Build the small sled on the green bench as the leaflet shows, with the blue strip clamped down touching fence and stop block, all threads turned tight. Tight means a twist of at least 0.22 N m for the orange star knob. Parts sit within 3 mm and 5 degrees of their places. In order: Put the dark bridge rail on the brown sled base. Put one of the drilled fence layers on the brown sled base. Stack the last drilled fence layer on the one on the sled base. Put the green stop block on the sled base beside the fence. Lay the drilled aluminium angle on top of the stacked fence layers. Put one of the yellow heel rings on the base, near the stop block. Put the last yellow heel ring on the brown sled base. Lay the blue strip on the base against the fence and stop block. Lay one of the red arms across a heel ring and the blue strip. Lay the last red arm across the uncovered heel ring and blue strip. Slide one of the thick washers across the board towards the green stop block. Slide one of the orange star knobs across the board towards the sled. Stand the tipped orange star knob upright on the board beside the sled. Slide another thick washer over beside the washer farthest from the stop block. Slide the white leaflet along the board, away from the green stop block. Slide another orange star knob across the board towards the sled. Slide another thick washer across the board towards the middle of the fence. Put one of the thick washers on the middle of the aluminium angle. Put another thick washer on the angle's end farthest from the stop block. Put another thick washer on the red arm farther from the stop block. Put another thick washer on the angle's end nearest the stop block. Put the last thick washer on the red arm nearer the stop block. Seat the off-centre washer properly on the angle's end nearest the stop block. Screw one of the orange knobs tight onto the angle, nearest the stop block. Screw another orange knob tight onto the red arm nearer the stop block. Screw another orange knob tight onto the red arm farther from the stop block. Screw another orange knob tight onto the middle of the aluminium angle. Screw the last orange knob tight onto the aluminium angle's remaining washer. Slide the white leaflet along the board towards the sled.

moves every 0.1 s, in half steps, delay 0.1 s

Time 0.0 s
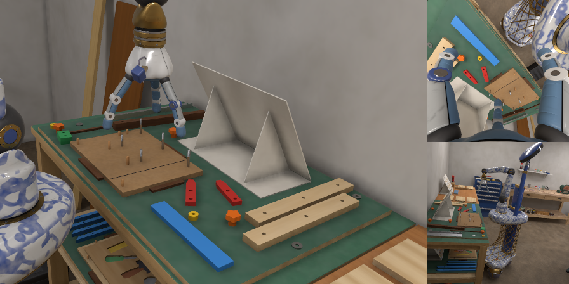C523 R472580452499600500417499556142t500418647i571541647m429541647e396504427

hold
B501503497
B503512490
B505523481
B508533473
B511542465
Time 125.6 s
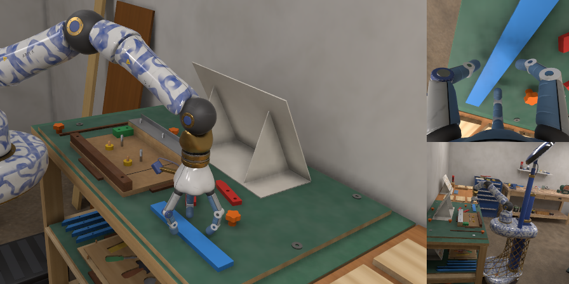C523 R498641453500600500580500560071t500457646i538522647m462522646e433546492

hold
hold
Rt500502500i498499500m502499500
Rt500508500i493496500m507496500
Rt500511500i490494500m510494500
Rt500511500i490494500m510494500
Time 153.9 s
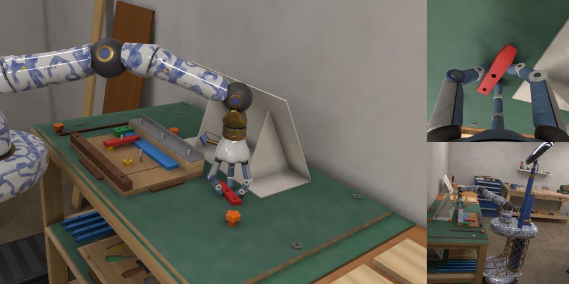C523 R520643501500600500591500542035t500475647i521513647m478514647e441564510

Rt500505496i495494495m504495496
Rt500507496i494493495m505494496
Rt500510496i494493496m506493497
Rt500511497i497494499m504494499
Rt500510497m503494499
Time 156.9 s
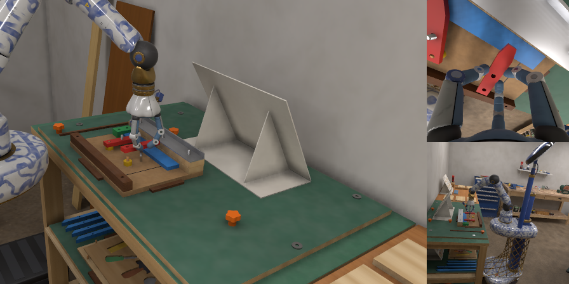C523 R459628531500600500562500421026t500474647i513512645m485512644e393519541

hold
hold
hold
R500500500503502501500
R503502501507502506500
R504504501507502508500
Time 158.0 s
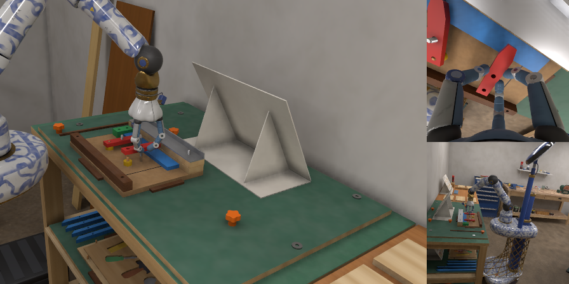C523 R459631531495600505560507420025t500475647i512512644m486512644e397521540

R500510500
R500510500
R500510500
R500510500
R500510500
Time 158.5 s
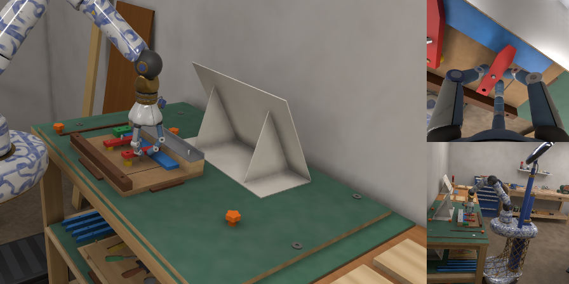C523 R459634531495600505560507420025t500475647i512512644m486512644e398522541

R500512500
R500510500
R500510500
R498508501
hold
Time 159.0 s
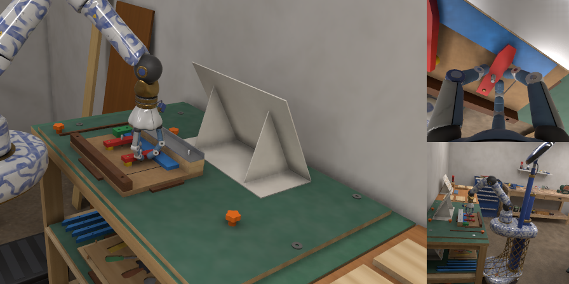C523 R459636531495600505560507421025t500475647i512512644m486512644e400523541

R500500500
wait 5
Rt500507498i499496499m501496499
Rt500502500i500499500m500499500
Rt500499500i501500500m499500500
Rt500499500i501501500m499501500
Rt500498499i502501500m498501500
Rt500498499i503501500m497501500
Rt500494500i508503501m493503501
Rt500492500i514505501m488504501
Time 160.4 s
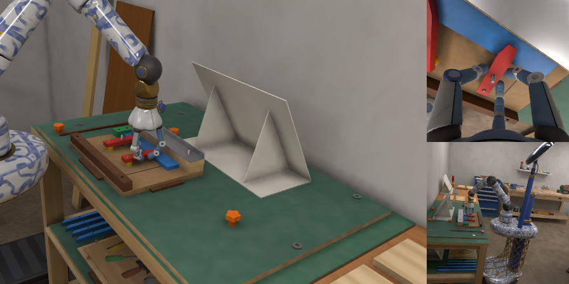C523 R459637531495600505560507420031t500471646i515514644m484514644e400524541

Rt500495500i513504502m488503502
Ri510502501
Rm495501501
Ri504500501
R501500502i505501501
hold
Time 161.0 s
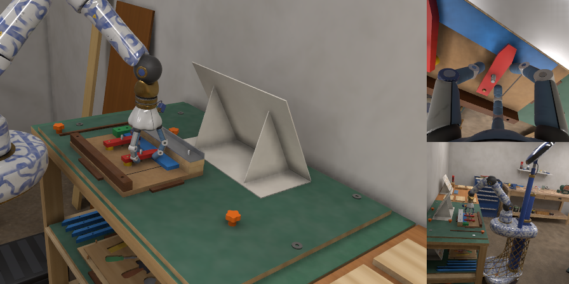C523 R459636532495600505560507420051t500465646i527517646m471517646e400523541

Ri506501501
hold
Ri507501501
R500496500i507501502
R500474500i508501502
R501450504t500502500i501499501m501499500
R502426516500498500500t500508500i491496499m506496500
R504418535502496499500t500511500i487494499m509494500
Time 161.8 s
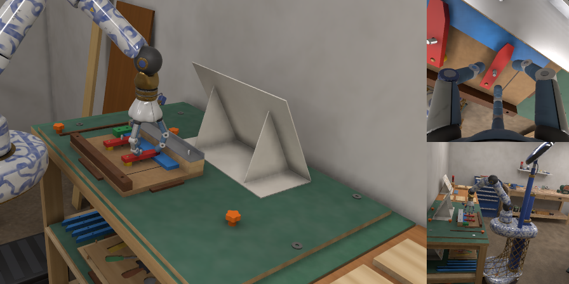C523 R459631532496600505560507420055t500466646i534518647m471517646e397521540

R509442565507490495500t500511500i488494499m509494500
R514472591512484493500t500511500i489494500m510495500
R516490607514480493500t500511500i489494500m510495500
R516498607514482491500t500503500i497499500m503499500
R516500607513482489500t500504498i494497497m505497498
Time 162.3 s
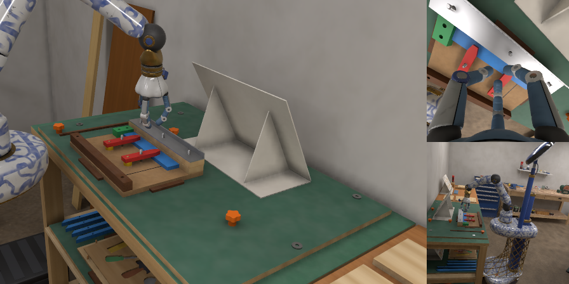C523 R462618554500599513570509429020t500484646i516509647m484509646e391518540

R516500607513482489500t500502500i498499500m501499500
R514502608513482489500t500504501i496498501m503498501
R514502608513482489500t500502501i498499501e503522531
R516500609513482489500m501499500
R516500609512484487500m502499500
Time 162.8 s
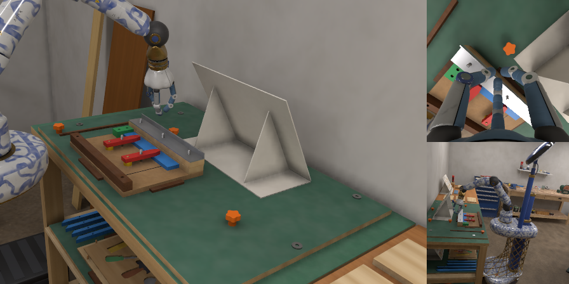C523 R466618583506597524582509443012t500487647i512507647m487508647e391522547

R516502607512484487500
R516500607514484486500
R516500607513484484500
R516500607512482485500
R516502609512482485500
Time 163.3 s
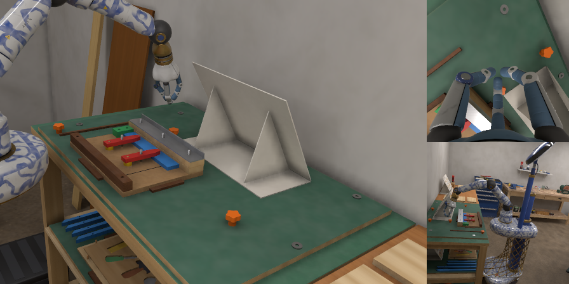C523 R470618612512593535590504457011t500487646i512507646m489507647e394530555

R516504609512484485500
R516504607513484483500
R514512603513484483500
R512536585510486486500
R509560560507492491500
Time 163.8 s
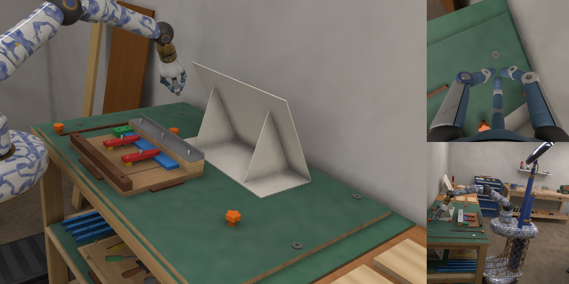C523 R473620640518588545596495471011t500487646i512507646m489507647e399544563

R508562533
R504550511
R502528499
hold
hold
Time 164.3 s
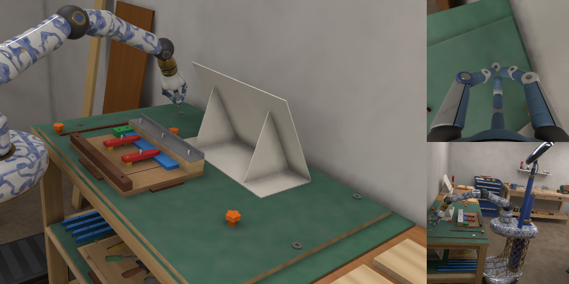C523 R474632646519586547596493473011t500487646i512507646m489507647e402554567

hold
R500500500
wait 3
R505516515
R508532529499498498500
R509542531
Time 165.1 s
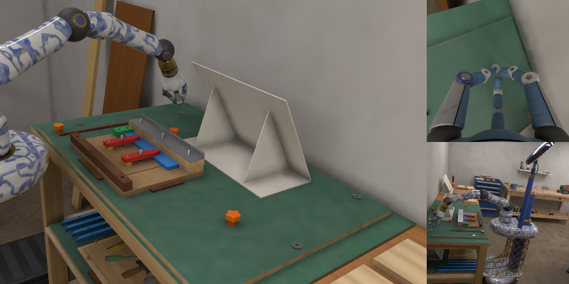C523 R475634648519586547596493473011t500487646i512507646m489507647e403556568

R506536523
R502520512
R499506504
hold
hold
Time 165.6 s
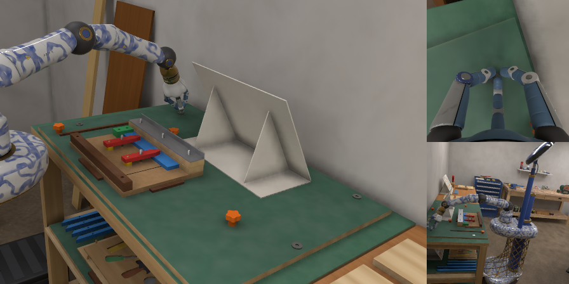C523 R476641652520586547596492474011t500487646i512507646m489507647e406565570

R500500500
R500504500
R500506500
R502508499
R502508499
R500500500
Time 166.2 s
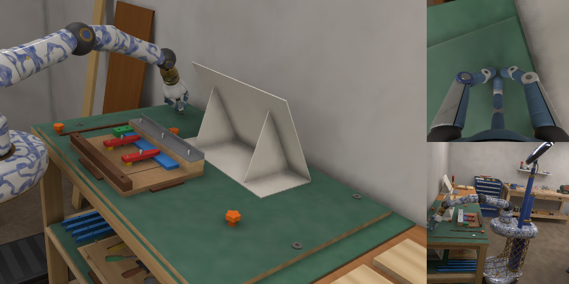C523 R476642652520586547596492474010t500487646i512507646m490506646e406566570

hold
Rm497500501
hold
hold
hold
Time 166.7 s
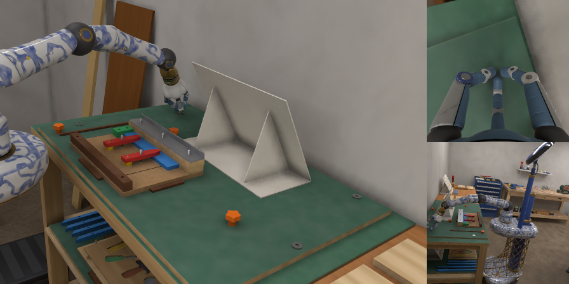C523 R476642652520586547596492474010t500487646i512507646m489506646e406566570

hold
R500504500
R499508498
R497506499m498501501
R495504498
R492504496m495501502
R487504494
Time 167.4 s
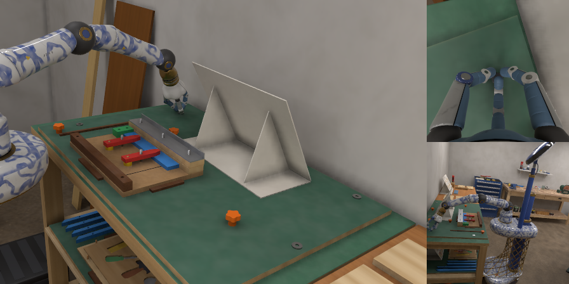C523 R476643652520586548596492474009t500487646i512507646m492507645e405565570

R482502492m494500502
R474502488m493499503
R455502476m492499503
R434502465
R411504456m491499503
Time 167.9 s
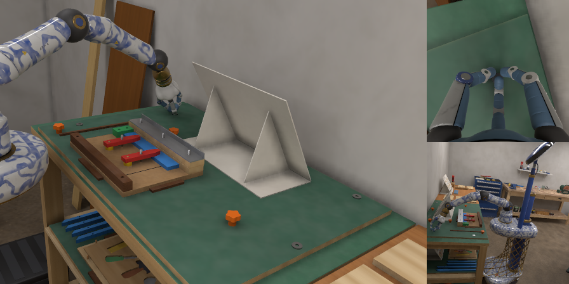C523 R468642648520585548596492474009t500487646i512507646m492507646e401556569

R401504451m491499503
R396504449
R406504451m490499503
R427506463m490499503
R448506474
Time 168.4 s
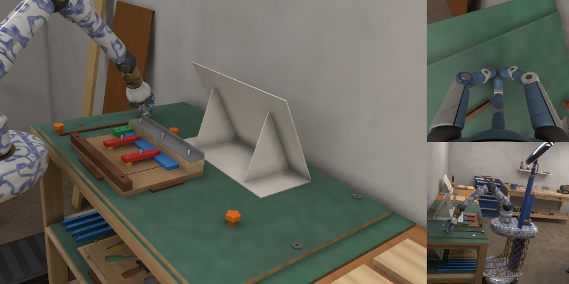C523 R444642635521585548596492474010t500487646i512507646m490507646e391535561

R474506486m490499503
Rm489499503
R497506499
Rm488499504
R498500501t500497500i503501500m485501504
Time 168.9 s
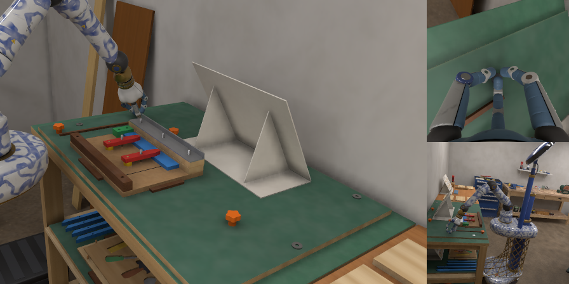C523 R439642633520586548596492474009t500487646i512507646m491506646e389531558

R500480500t500491500i507504500m479505503
R504454499t500486500i512507500m473509502
R520432497498504501500t500483500i515509500m472513499
R541426496497510499500t500487500i512507500m492508498
R569452492494518496500m503504498
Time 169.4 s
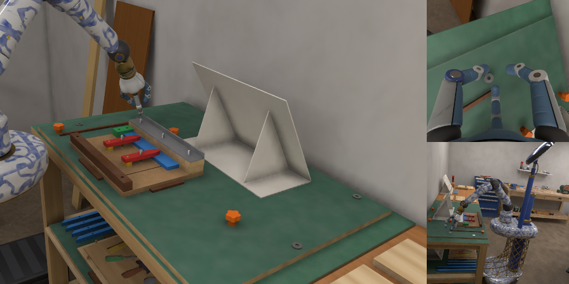C523 R442632632521586546596492472049t500471647i524514646m462515648e384528557

R593482487491526493500i504502500m509501499
R604498488493530492500m507500500
R606502487494530489500
R607506484494530489500
R607506484495530487500
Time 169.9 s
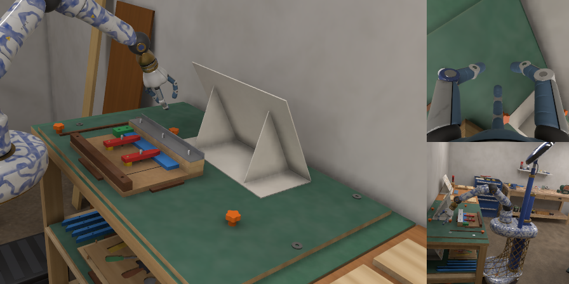C523 R467628629536587534586484451052t500466646i529517646m470517647e384536565

R605506485497530486500
R605506485497528486500
R605506485497528486500
R600506487499526485500
R578506491502520487500
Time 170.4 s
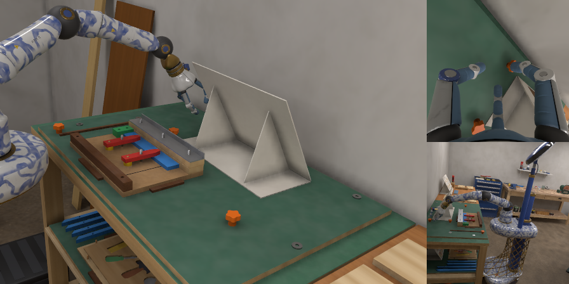C523 R496629625552584518567473431052t500466646i530517646m471517647e394555573

R553504493503514490500
R528502496
hold
R500500500499500498500
hold
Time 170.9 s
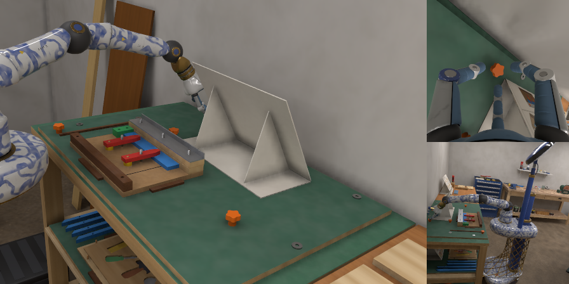C523 R506630623557581514560471425052t500466646i530517646m471517647e402565572

hold
hold
R515512495
R527522492
R529532492502500499500
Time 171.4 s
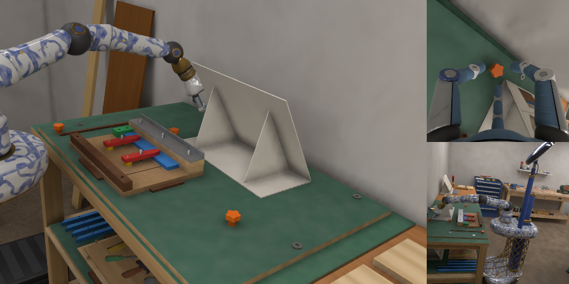C523 R508632623558580514560470426052t500466646i530517646m471517647e402566572

R519534495
R511532496
R504530499
R500520500
hold
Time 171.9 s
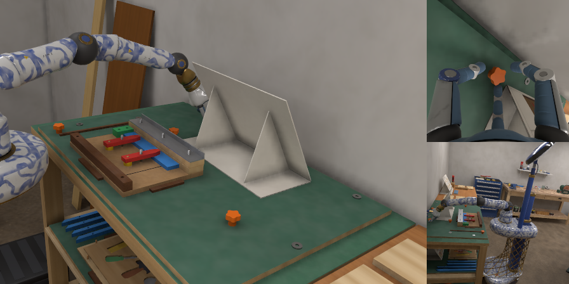C523 R511640622558580514560470425052t500466646i530517646m471517647e407573571

hold
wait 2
R500502500
R499506498
R499508498
R500506500
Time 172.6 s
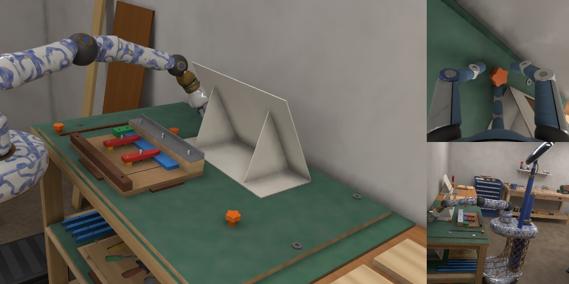C523 R511641622558580515560470425052t500466646i530517646m471517647e407574571

R500498500
Rm500499500
hold
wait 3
R500500500t500505500i496498500m504497500
hold
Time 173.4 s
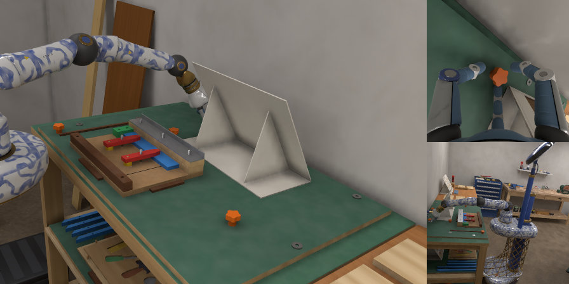C523 R511641622558580515560471425052t500466646i530517646m471517647e407574571

R500502500i496498500m504497500
Rt500504500i496498500m504498500
Ri497498499m504498499
Rt500503499i496498499m505498499
Rt500501500i499500500m501500500
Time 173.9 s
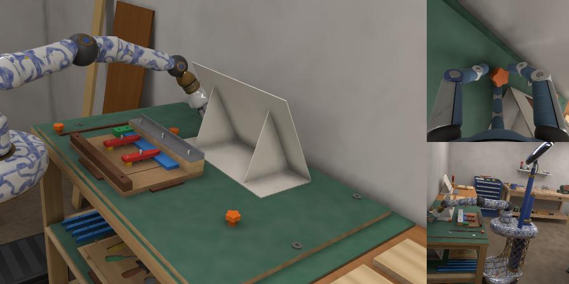C523 R511641622558580515560470425039t500473646i524514646m476513647e407574571

Rt500503499i497498499m503498499
hold
R499500498t500499501i500500501m499501501
R499502498
Rm498502501
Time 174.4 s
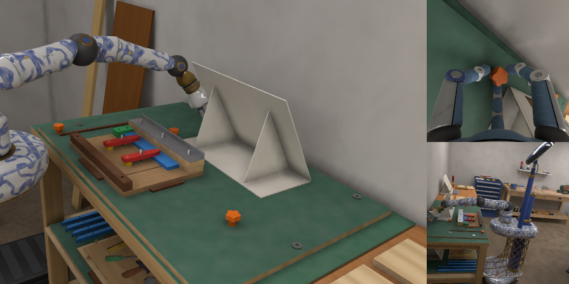C523 R511641622558580515560470425033t500476646i522512646m479512646e407574571

R496502499t500499500
R490502497
R489502498
hold
Rt500499500i497499499
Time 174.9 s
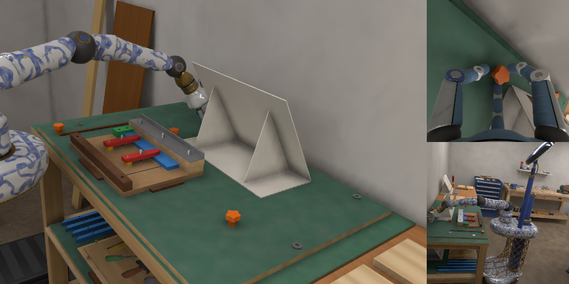C523 R510642621558580515559471425038t500474646i525514647m477513647e405572572

hold
Ri496498499
R488502496
R465502492
R443502489t500499501
R429502486i496497499
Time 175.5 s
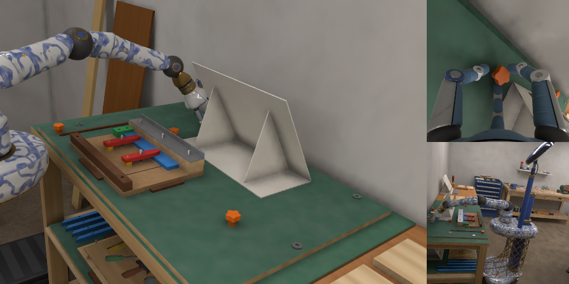C523 R506642621558580515559471425038t500474646i524514647m477514647e402569573

R424502485498500501500
R424502483
R424502483
R424502483
R424502485t500497501i500501500
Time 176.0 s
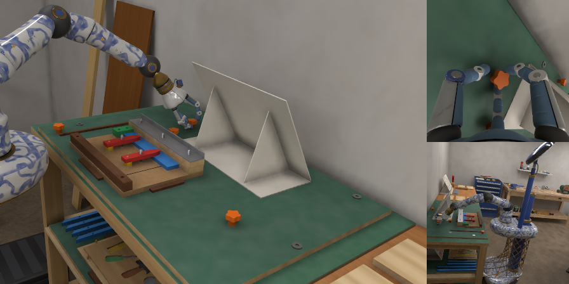C523 R487642616559579515560470426035t500475647i521512646m477514647e385554576

R424502485i501501500
R431502485i502501500m500499500
R440502488
R459502492t500496501
hold
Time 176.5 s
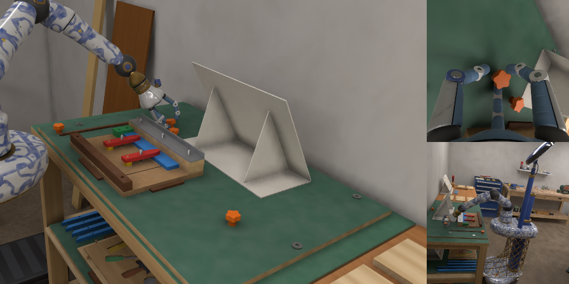C523 R468641612559579515560470425036t500475647i523513646m477513647e371546575

R496502499
hold
hold
R500504500
R500500500500500500500t500496500
hold
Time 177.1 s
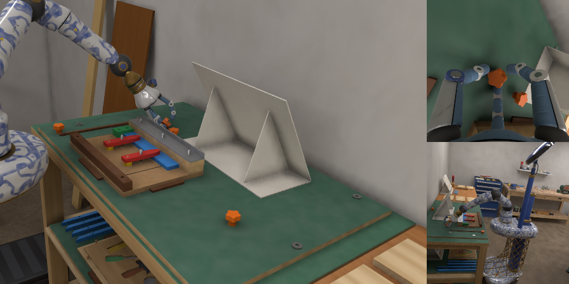C523 R466641612559580515559470425037t500474646i523513646m477513647e369545575

Rt500496501
hold
R500500500
hold
Rt500498501
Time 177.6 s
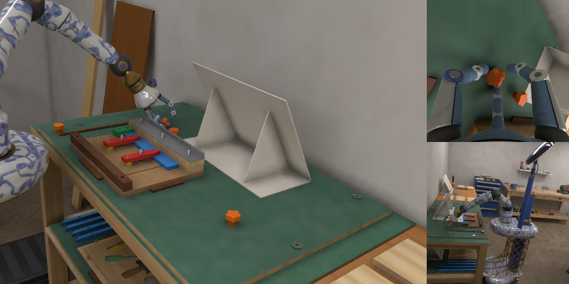C523 R466641612559580515559470425038t500472646i523513646m477513647e369545575

hold
Rt500494501i503502500m497502500
Rt500491501i505503500m495503500
Rm496503500
Rt500491501
hold
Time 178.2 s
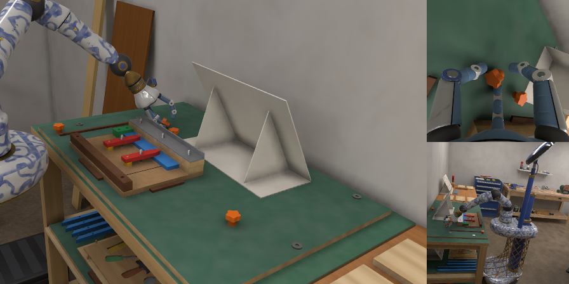C523 R466641612559580515559470425045t500470646i527515646m473515647e369545575

Rt500493501
R498502501
R494498500
R485492499t500494501
R475478494
R471470491t500502500
R481480494t500505500
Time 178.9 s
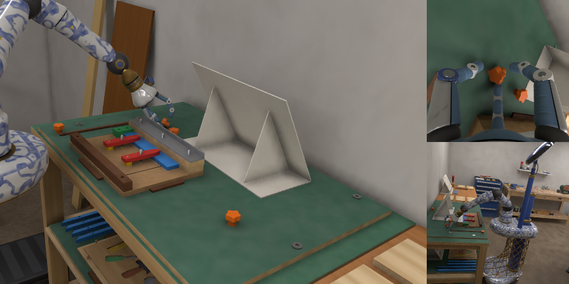C523 R463639611559580515560470425052t500462647i528516646m473516647e366542574

R493494498t500505499
R500500500t500504499
hold
Rt500501500
R500498506499506496500
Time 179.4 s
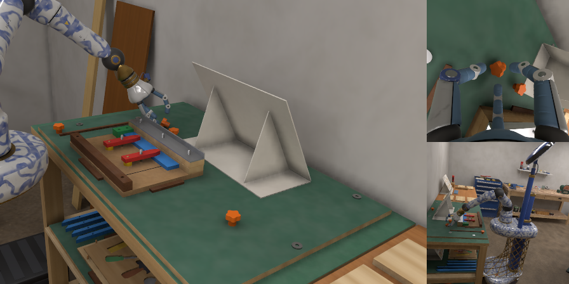C523 R460636610559580515559470425048t500468646i528516646m473516647e363541573

R500496513499514492500
R498494518499520485500
R497496516497522480500
R497498510498524477500
R498502505500524477500
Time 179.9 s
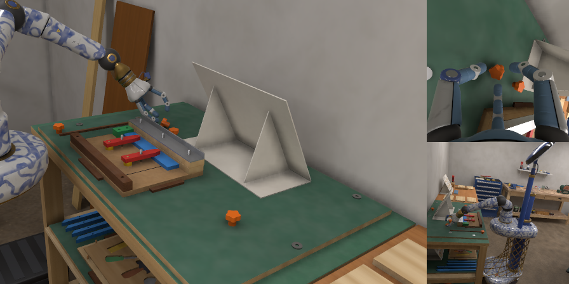C523 R460635613569573504544463418048t500468646i528516646m473516647e351554580

R498506501499522475500
R497508499499522475500
R497508499501520474500
R499508496502518476500
R499506498502514482500
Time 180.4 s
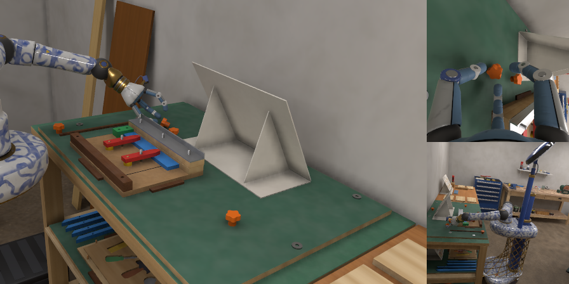C523 R460636613581558490520457412048t500468646i528516646m473516647e339581584

R499504498500508489500
R500500500500504494500
hold
R502500499
hold
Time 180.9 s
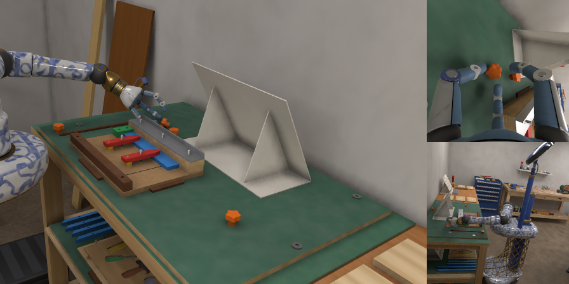C523 R460637612585550484509457410048t500468646i528516646m473516647e337592584

hold
hold
R504504499
R509508497
R512510498
R512510498
